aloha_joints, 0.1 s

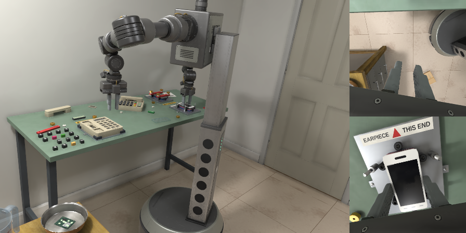R joints 46 64 -121 126 -27 -51 -30, 164 -363 48, 0 0 -100, -43 -90 -1, 55. L joints 95 85 -117 133 -73 -14 -84, 279 470 237, 0 0 -100, -65 -76 0, 23. Torso joints 917. Base. Camera -369 1586 692, 28 -89 -35, -94 -33 10
[1.652, 1.485, -2.040, 2.327, -1.279, -0.252, -1.471, 0.21, 0.796, 1.121, -2.111, 2.197, -0.470, -0.890, -0.518, 0.50, 0.917, 0.000, 0.000, 0.000]

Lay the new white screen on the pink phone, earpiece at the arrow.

[1.652, 1.485, -2.040, 2.328, -1.280, -0.253, -1.469, 0.21, 0.793, 1.124, -2.111, 2.196, -0.463, -0.888, -0.522, 0.48, 0.917, 0.000, 0.000, 0.000]
